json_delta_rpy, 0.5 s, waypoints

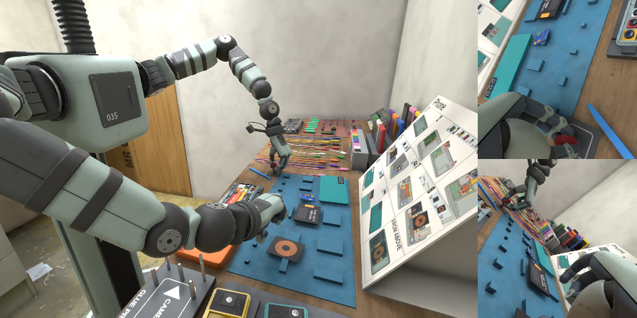R 544 -95 58, 22 45 -87, 37 79 50, 28, tips 13 11 91, 13 68 92, 6 37 62, -8 34 55. L 493 263 26, -28 11 -95, -83 48 30, 6, tips 13 -27 105, 20 -46 105, 5 -46 105, -9 -36 47. Base. Camera 614 -508 381, -29 88 -38, 95 29 -6

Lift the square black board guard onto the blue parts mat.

{"right": {"position": {"x": 0.7, "y": -0.4, "z": -0.2}, "grip": 0.36, "thumb": {"thumb_x": 0.0, "thumb_y": -0.1, "thumb_z": 0.0}, "index": {"index_x": 0.0, "index_y": 0.2, "index_z": 0.0}, "middle": {"middle_x": 0.0, "middle_y": 0.0, "middle_z": 0.1}, "ring": {"ring_x": 0.0, "ring_y": 0.0, "ring_z": 0.1}}, "left": {"position": {"x": 2.4, "y": -2.3, "z": 0.7}, "rotation": {"roll": 3.8, "pitch": 6.6, "yaw": 0.2}, "grip": 0.00, "thumb": {"thumb_x": 2.0, "thumb_y": -14.0, "thumb_z": -5.0}, "index": {"index_x": -1.2, "index_y": 5.2, "index_z": -1.7}, "middle": {"middle_x": -0.1, "middle_y": 3.9, "middle_z": -2.0}, "ring": {"ring_x": 0.0, "ring_y": 0.4, "ring_z": 0.8}}}
